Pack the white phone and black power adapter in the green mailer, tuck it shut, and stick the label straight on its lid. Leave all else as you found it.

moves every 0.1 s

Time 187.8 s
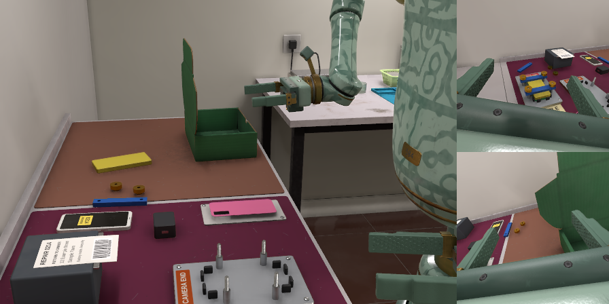C520 R512574544401507489489502599110e579516596 L534567362402506520521521596110e616504322

hold
R497501495500500498500 L497497502500501499500
R492503488501501496500 L491493505499502496500
R484506478503503492500 L482488509499504493500
R477509469504505488500 L474483513498506490500
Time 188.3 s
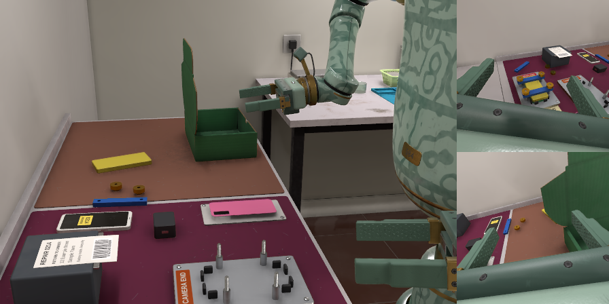C520 R507576538401515493493500600110e580521595 L529564365404513524526520594110e614500322

R473511461504505486500 L467481517497507487500
R471511457504505485500 L463483520497508485500e483477504
R470511456504504484500 L461487522497509485500e476482504
R469512455505504483500 L460492523497509486500e460478508
R468512455505504483500 L459497524496509486500
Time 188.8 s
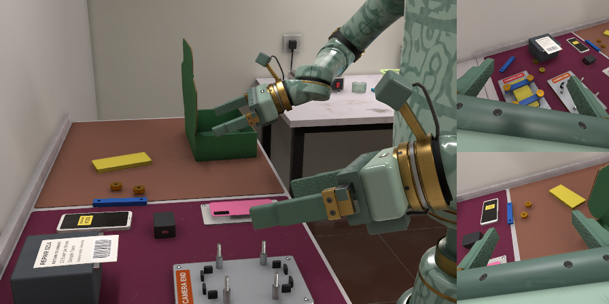C520 R491582516409541505502493600110e575552581 L510557376415538536545517588110e602488324

R467512456504504484500e456538447 L458501526496509487500
R466512459503503485500 L460503526497509488500
R465511461503503484500 L463505524497508489500
R464511463503504484500 L470505518497507491500
R462510466503504486500 L479504512498505494500
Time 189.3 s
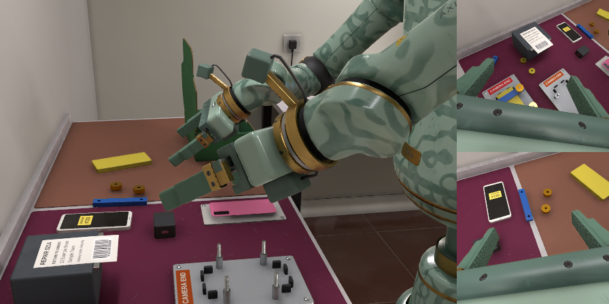C520 R472588496424564514506486599110e552565553 L491560388430556545560511579110e577480335

R461510470502503487500 L488502506499502497500
R460509475501503488500
R465507482500502490500e479494458
R474505488500501493500e489498466 L501499500500500500500
R486503494e497501479
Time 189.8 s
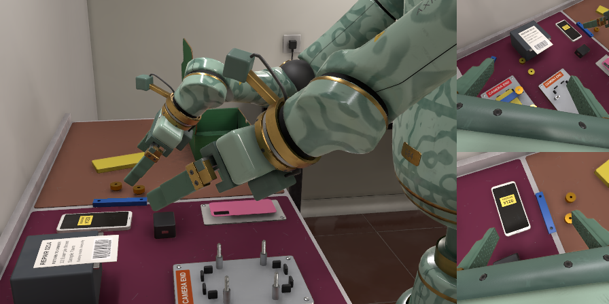C520 R455592485437576518507483598110e538563529 L489560389432557545561510579110e574481336

R495502499500501499500
hold
hold
L500500500
hold
hold
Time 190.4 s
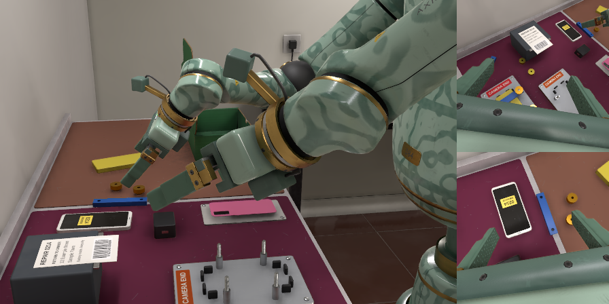C520 R454593485438576518507483598110e538563527 L489560389432557545561510579110e574481336

R500499502
hold
hold
R501500500
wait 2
R500499500
Re498504502 L500498500e502500500
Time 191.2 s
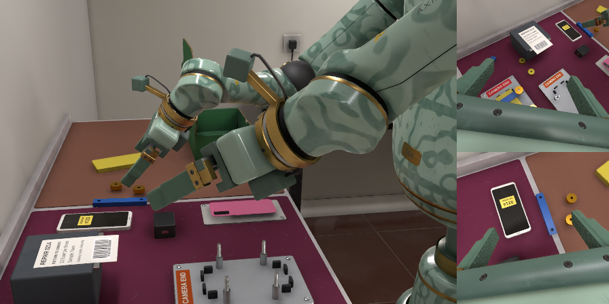C520 R454592485438576518508483598110e538563527 L489560389432557545561510579110e574481336

R500498500e496507503 Le503502500
Re494509504 Le504503500
Re493508504 Le504503500
Re492510505 L501499501e505505500
Re491512505 Le506506500
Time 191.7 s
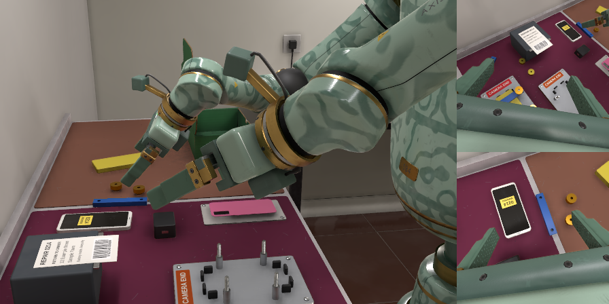C520 R454592485438576518507483598110e535567529 L489560389432557545561510579110e576483336

Re489513505 Le507507500
Re488513506 Le508508500
Re487512506 Le508509500
R500499501500500500500e487512505 Le508510500
Re487511505 Le508510500
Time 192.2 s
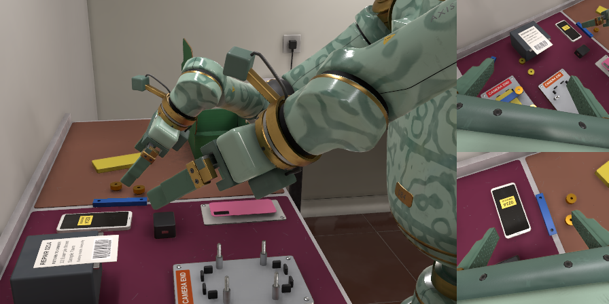C520 R454592485438576518507483598110e528574531 L489560389432557545561510579110e579487336

Re486511505 Le508511500
Re486509504 Le508512500
Re487509504 Le507512499
Re488507503 L500499500e507511499
R501500500e489506503 Le505510500
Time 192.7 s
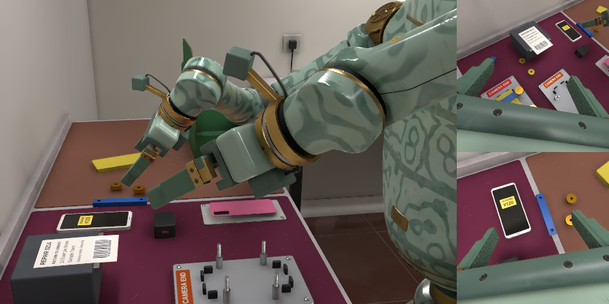C520 R454592485437576518507483598110e522579533 L489560389432557545561510579110e583493336

Re491504503 Le504509500
R500501500e493503502 L500500500e503507500
Re496503501 L500501500e501505500
hold
hold
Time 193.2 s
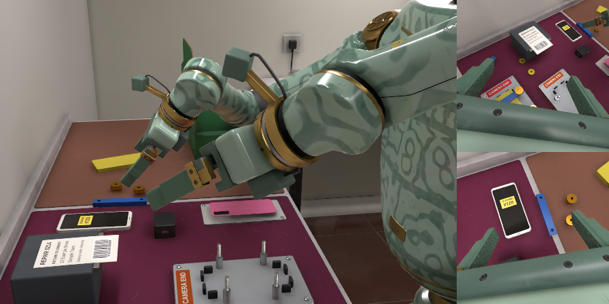C520 R454592485437576518507483598110e518580534 L489560389432558545561510578110e585496336

hold
hold
hold
R499499498502498502500
R496498496504495504500
R492495491508489508500
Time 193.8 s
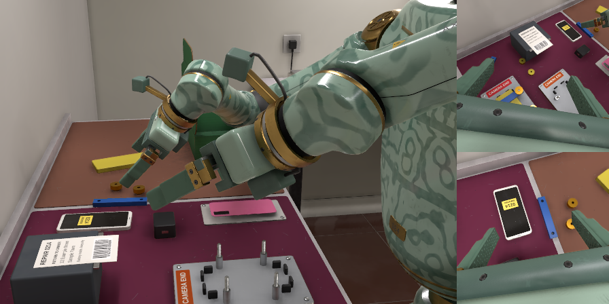C520 R453592484434573518503479598110e519581534 L489560389432557545561510578110e585496336

R487493487513484511500
R484491484518480515500
R483490483520477517500e503504502
R483488483521475518500
R484487485522475518496
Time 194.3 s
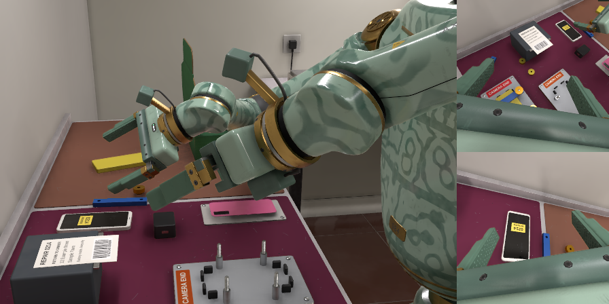C520 R444587476412547508478445581110e520583534 L489560389432558545561510578110e585496336

R485487486522475518500
R486487488523474519500
R488487490523474519500e505495526
R491488492522475520495e505492528
R492488494522475521500
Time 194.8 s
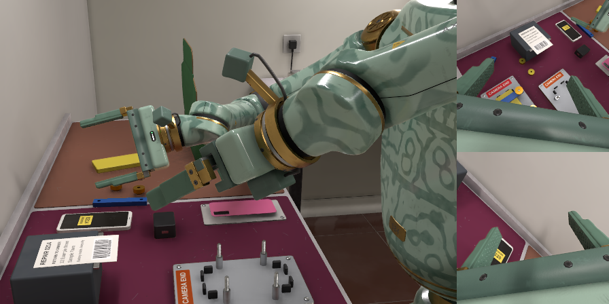C520 R438581470404517480476411539101e522582544 L489560389432557545561510578110e585496336

R494489495521476521500
R495489496521477522500
R497490496521478523500
R498491496521479524500
R500493497522479525500
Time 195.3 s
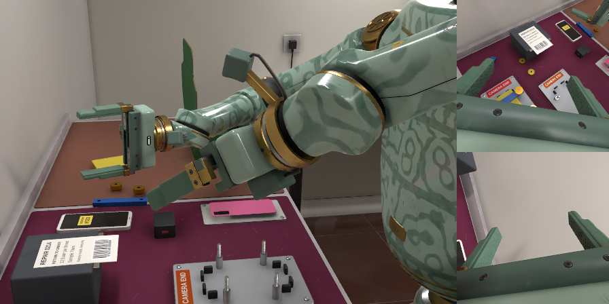C520 R436576467416495445509400496101e525578554 L489560389432557545561510578110e585496336

R502494497522480526500
R503496497521481526500
R503499497521482525500e513534477
R504503498522482525500
R505501498522482526500
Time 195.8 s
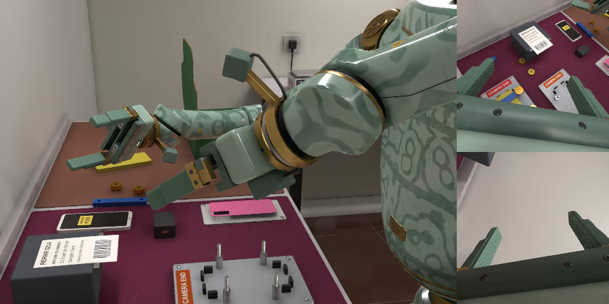C520 R437575466444490418556423470101e530589548 L489560389432557545561510579110e585496336

R506502497522482527500
R506502497521483527500
R507504497520484525500
R505503498514489516500 L501499500
hold
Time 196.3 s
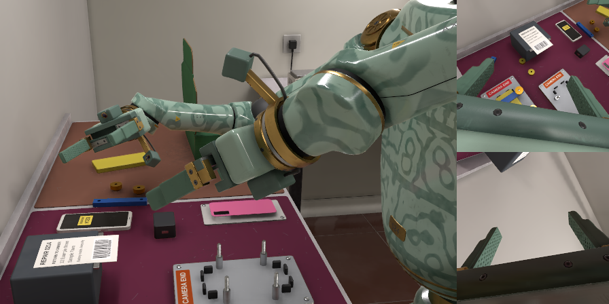C520 R439577465468501405587461470101e525586542 L489560389432558545561510578110e585496336

hold
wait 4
R501499499
hold
hold
hold
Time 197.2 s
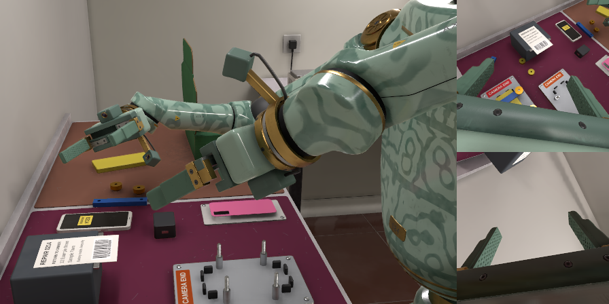C520 R439577465468502405587460470101e525585542 L489560389432557545561510578110e585496336

R503502499509493511500
R505506499518487522500
R506508499522484526500
R506509499523484526500
R505509500523483526500
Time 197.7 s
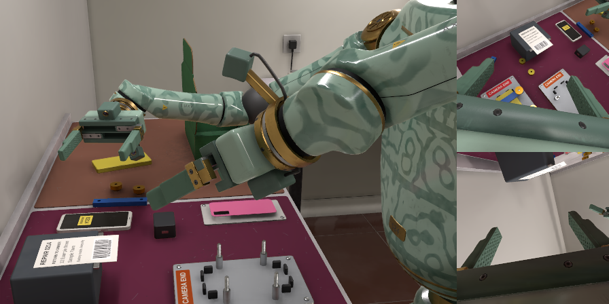C520 R442580464484521404599500483101e519578539 L489560389432558545561510579110e585496336

R505510501524483525500
R505511501524484525500
R505511501524484525500
R504512501524483524500e491482497
R503511502524484524500e492484498
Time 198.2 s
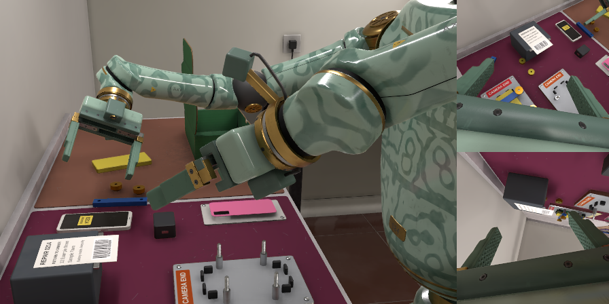C520 R444585465494553416590539518101e513569536 L489560389432558545561510578110e585496336

R502512503525484524500
R502511504526483524493
R501512504526483523500
R500511504525484522500
R499511505525484522500
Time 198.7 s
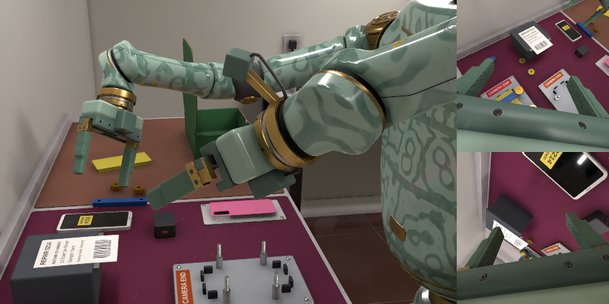C520 R444592467484584448553552567094e511564534 L489560389432558545561510579110e585496336

R498511506526483523500
R497511506526483523500
R495510507525483523500
R493509509523484523500
R491509510522485523500
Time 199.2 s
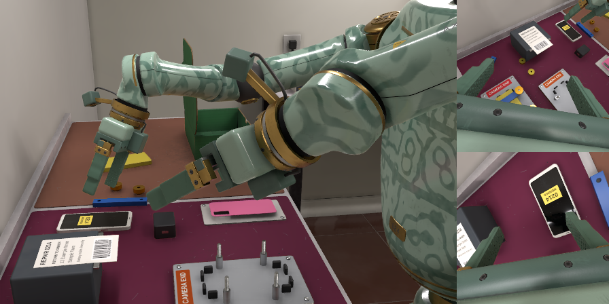C520 R442597470461590478514529595094e511564534 L489560389432558545561510578110e585496336

R490509510520487522500
R488510509517488520500
R488518507510493513500
R489527504505497507500
R491527501502499503500
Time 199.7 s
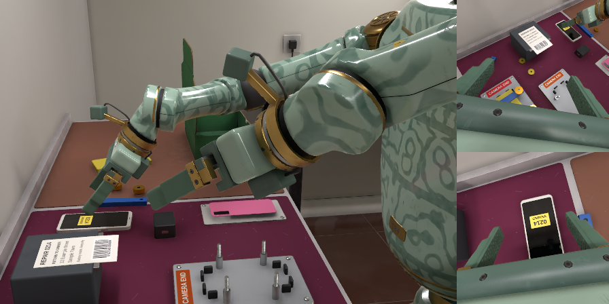C520 R435606474437577493490501600094e513570536 L489560389432558545561510578110e585496336

R494521500
R498511500
hold
R501500500
hold
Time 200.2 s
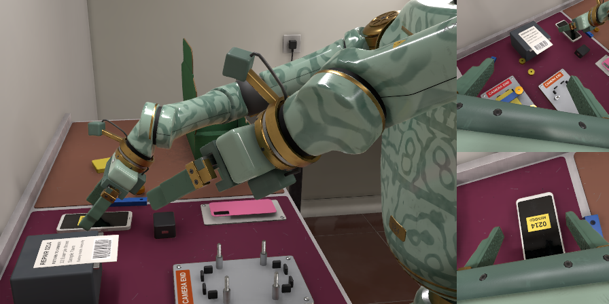C520 R434612474436577493490500599094e514572534 L489560389432557545561510578110e585496336

R500500500500500500486
R501501501
R502502503500501500500
R503502505
R503502505
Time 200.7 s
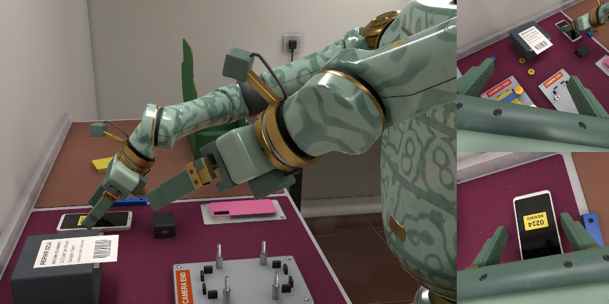C520 R434613476436577494491500600080e514572535 L489560389432558545561510578110e585496336

R502504503
R501505501
R500505500
R500505500
R501506500
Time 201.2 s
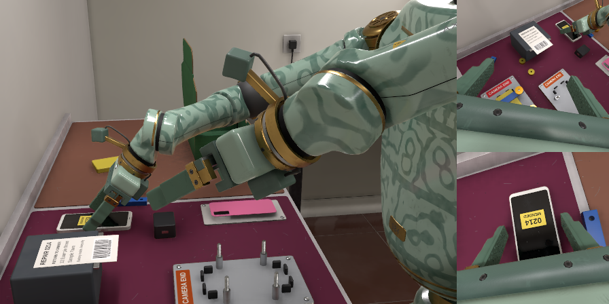C520 R435616476436577494491500600080e515573536 L489560389432557545561510579110e585496336

R501506500
R500505500
R500499500
hold
hold
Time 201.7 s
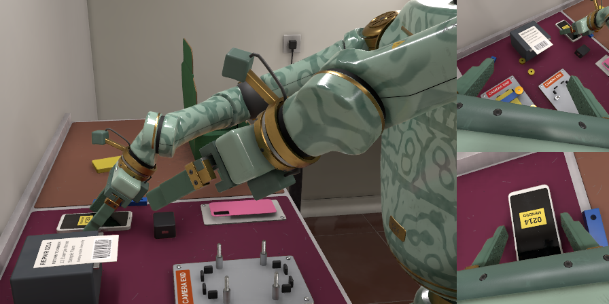C520 R435617476436577494491500600080e515574535 L489560389432558545561510578110e585496336

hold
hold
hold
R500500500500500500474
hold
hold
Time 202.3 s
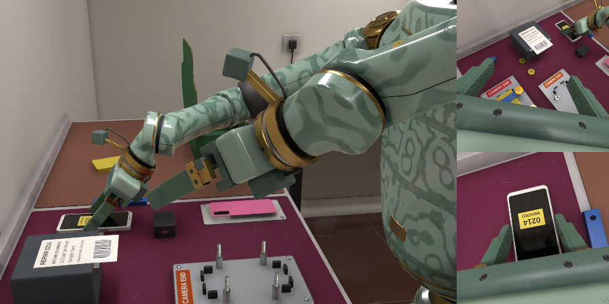C520 R434617476436577494491500600064e515574535 L489560389432557545561510578110e585496336

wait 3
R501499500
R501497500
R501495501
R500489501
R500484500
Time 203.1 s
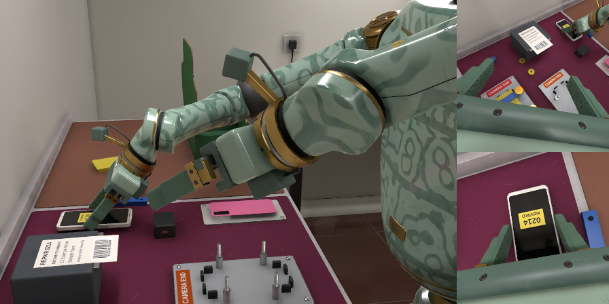C520 R435614476436577494491500600064e515573536 L489560389432558545561510578110e585496336

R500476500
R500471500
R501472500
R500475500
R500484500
